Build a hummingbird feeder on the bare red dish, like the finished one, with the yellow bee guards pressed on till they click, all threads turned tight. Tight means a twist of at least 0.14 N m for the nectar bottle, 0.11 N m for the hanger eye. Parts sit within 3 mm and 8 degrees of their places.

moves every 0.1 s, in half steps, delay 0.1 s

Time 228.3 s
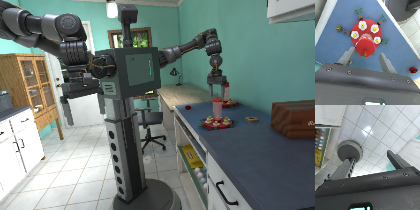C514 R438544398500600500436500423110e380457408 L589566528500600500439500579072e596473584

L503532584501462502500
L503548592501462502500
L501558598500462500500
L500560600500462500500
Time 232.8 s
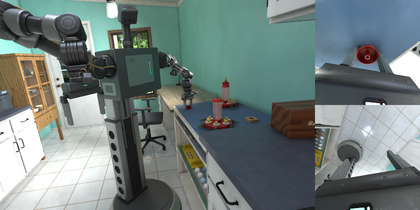C514 R438544398500600500436500423110e379457408 L561615641500600500416500446057e524507671

L500500500
hold
hold
L500480500500496500500
L502458495500488500500
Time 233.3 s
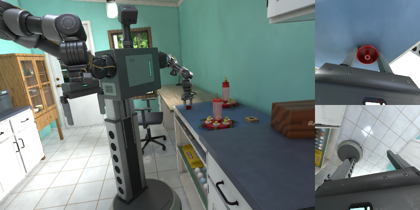C514 R438544398500600500436500423110e379457408 L561614640500600500416500445057e524507671

L510438483500478500500
L518432466500468500500
L527442451500462500500e534486492
Re501500502 L535462439500462500500e554502488
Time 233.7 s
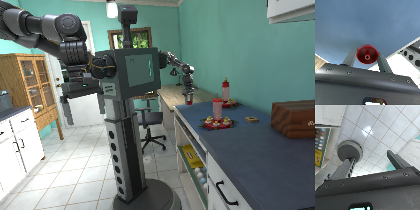C514 R437544398500600500436500423110e379457408 L564602636500600500427500431057e525501671

L543478427500460500500e579510477
L549488416500460500500
L553496410500460500500
L555500405500460500500
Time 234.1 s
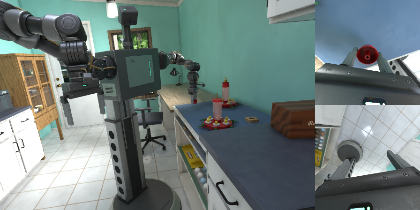C514 R438544398500600500436500423110e379458409 L573598620500600500449500414057e540502667

L554500403500460500500
L548496405498460501500
L544492411498460501500
L540488415500462500500
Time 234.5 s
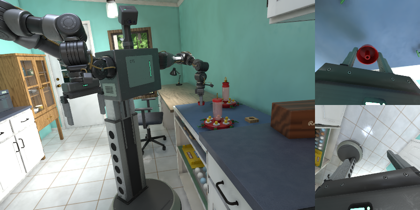C514 R438544398500600500436500423110e379458409 L583597601500600500476500403057e562506655

L533480416500462500500
L530472413499462498500e568500431
L524460409500462500500e566490426
L517448403500460500500e565482418
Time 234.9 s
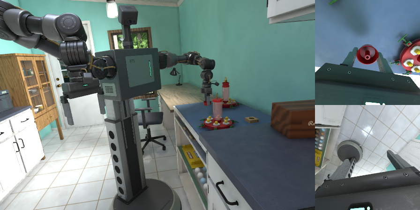C514 R438544398500600500436500423110e379457408 L590592583500600500503500400057e577508641

Re500500500 L504438413500462500500e554464422
L495430424500464500500e541446428
L491426428500464500500e534430427
L488426422500462500500e531424419
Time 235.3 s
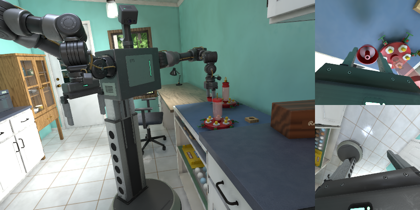C514 R438544398500600500436500423110e379457408 L591579565500600500529500404057e588500626

L492426416500462500500e524414414
L495428413501460502500e514402411
L496432410501460502500e505402411
L496434410498460501500e494410411
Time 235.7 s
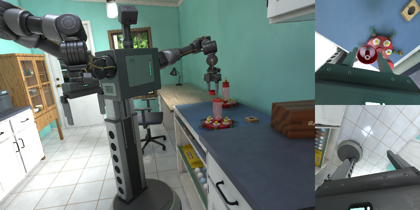C514 R438544398500600500436500423110e379457408 L590564548500600501555500416057e594482608

L497442416498462501500e490426422
L499452426498464501500e491450430
L498466440500470500500e495470443
L499480452500478500500e498482455
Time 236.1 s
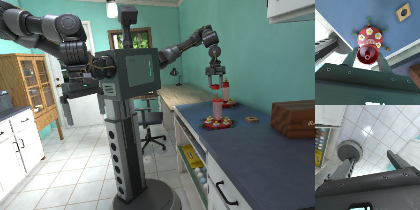C514 R438544398500600500436500423110e379457408 L589553531500600500575500434057e592467591

L501494467500488500500
L501504478
L500510489
L499510498
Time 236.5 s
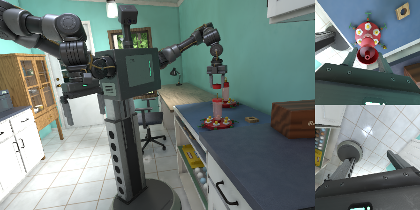C514 R438544398500600500436500423110e379457408 L589552525500600501580500440057e592464583

L500508500
hold
L500502500
hold
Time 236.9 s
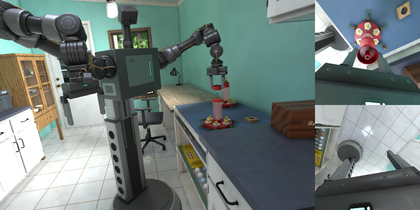C514 R438544398500600500436500423110e379457408 L589553524500600500580500440057e593465583

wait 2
L501502502
L500506500
L500510500
L500512500
L500512500
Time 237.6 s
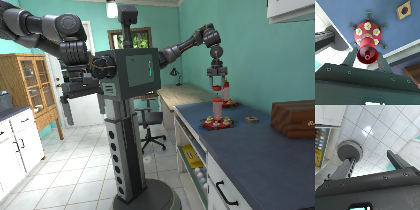C514 R438544398500600500436500423110e379457408 L589555524500600500580500440057e593466582

L500512500
L500512500
L500512500
L500510500
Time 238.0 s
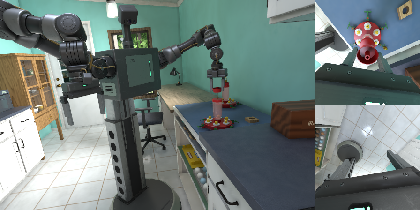C514 R438544398500600500436500423110e379457408 L589557524500600500580500440057e594468582

L500510500
L500512500
L500512500
L500512500
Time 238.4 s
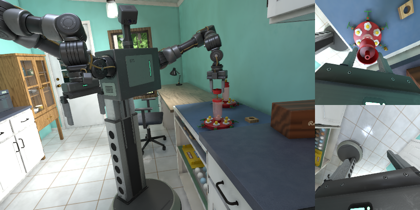C514 R438544398500600500436500423110e379457408 L589559524500600500580500440057e594469581

L500512500
L500512500
L500510500
L500510500
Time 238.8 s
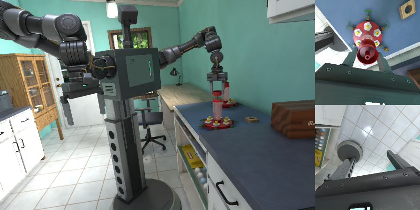C514 R438544398500600500436500423110e379457408 L590562524500600500580500440057e595471581

L498512501
L498512501
L501512502
L501512502
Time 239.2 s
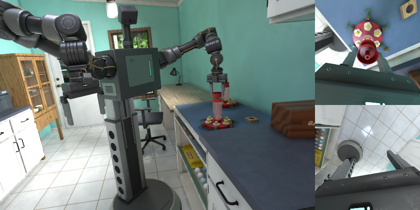C514 R438544398500600500436500423110e379457408 L589565524500600500580500440057e596472580

L500512500
L500512500
L500512500
L500508500500498500515
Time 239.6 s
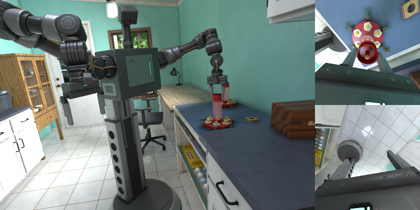C514 R438544398500600500436500423110e379457408 L589567524500600500580500440057e596474580

hold
hold
hold
hold
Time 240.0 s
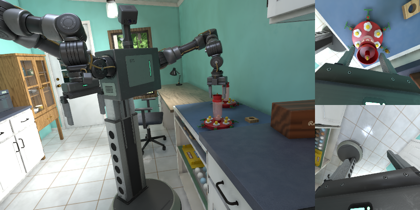C514 R438544398500600500436500423110e379457408 L589568524500600500580500440072e597475580

hold
L500482500e494480507
L499462498500498500468
L499442483500482500500
L499440463500462500500
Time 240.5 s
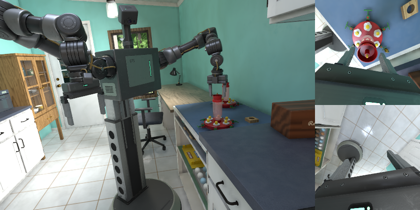C514 R438544398500600500436500423110e379457408 L590565524500600500581500441071e595472580

L504470433500446500500
L508514412500438500500
L518550411500438500500
L529570422500440500500
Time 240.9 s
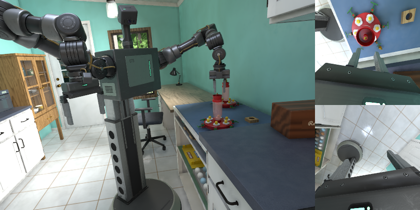C514 R437544398500600500436500423110e379457408 L590559512500600500596500472040e594469570

L540580441500438500500e506558434
L546586454497436499500e506562447
L550590465497436499500
L553592471499438498500
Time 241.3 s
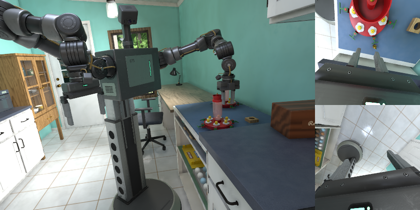C514 R438544398500600500436500423110e379457408 L598574498500600500599500516040e595481555

L550590474499440498500
L545586478499446498500
L533574486499464498500
L523560492
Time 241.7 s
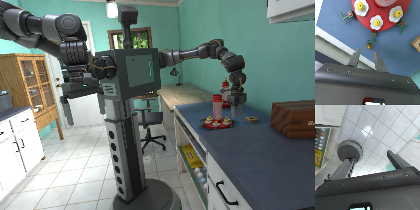C514 R438544398500600500436500423110e379457408 L607592493500600500583500556040e595496547

L511542495
L506526498
L503514501
L501510502
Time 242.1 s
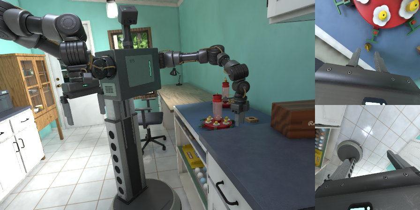C514 R438544398500600500436500423110e379457408 L610602491500600500579500561040e595504543

L500506500e498496496
L500504500
hold
hold
